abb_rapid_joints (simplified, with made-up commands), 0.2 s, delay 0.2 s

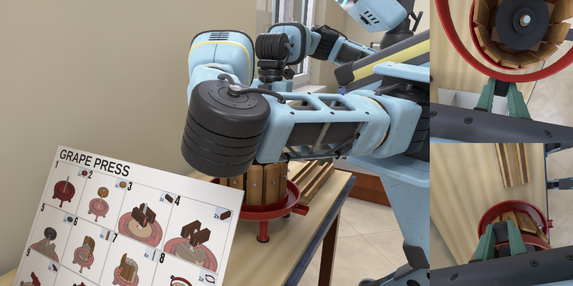R joints 139 1 -93 93 -68 86 -1, 391 84 1042, 0 0 -100, -100 -5 0, 22. L joints 125 68 -76 127 106 -105 -26, 379 304 1042, 0 -1 -100, -100 -5 0, 22. Torso joints 403. Base. Camera -4 852 1264, 58 -76 -31, -80 -60 -1
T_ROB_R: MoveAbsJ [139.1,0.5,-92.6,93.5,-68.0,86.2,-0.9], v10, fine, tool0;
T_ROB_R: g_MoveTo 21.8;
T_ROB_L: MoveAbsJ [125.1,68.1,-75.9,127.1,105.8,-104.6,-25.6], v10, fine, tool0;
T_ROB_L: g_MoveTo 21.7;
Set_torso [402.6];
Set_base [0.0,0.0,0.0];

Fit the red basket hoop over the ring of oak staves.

T_ROB_R: MoveAbsJ [139.4,-0.6,-92.1,94.3,-67.6,85.9,1.1], v30, fine, tool0;
T_ROB_R: g_MoveTo 0.4;
T_ROB_L: MoveAbsJ [125.0,70.5,-75.3,129.4,106.4,-105.2,-25.7], v50, fine, tool0;
T_ROB_L: g_MoveTo 0.5;
